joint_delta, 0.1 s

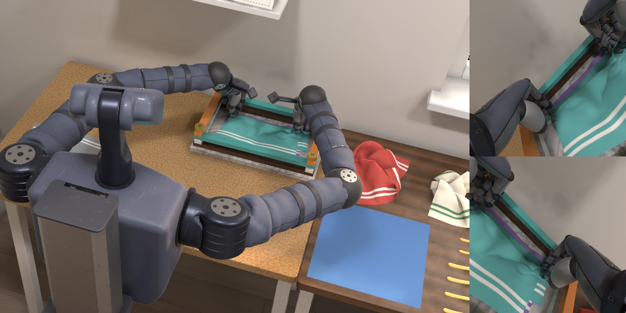R joints 78 44 -76 74 -112 57 -160, 703 -276 835, 3 0 -100, 98 21 2, 0, tips 15 30 123, 20 44 123, 3 43 123, -12 47 122, -27 49 109. L joints 89 -3 -95 50 63 -57 48, 706 -90 836, 4 0 -100, -97 25 -4, 0, tips 16 -27 123, 20 -40 121, 5 -40 121, -12 -47 122, -28 -49 110. Torso joints 559. Base. Camera -839 -427 2144, 71 15 -69, 28 -96 8

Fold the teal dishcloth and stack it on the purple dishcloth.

R499497499494499496498500t503528489i498485492m502495497r500501500l499500500 L497496500490499505496500t502474490i498510494m500502498r500500500l500500500 B500500500
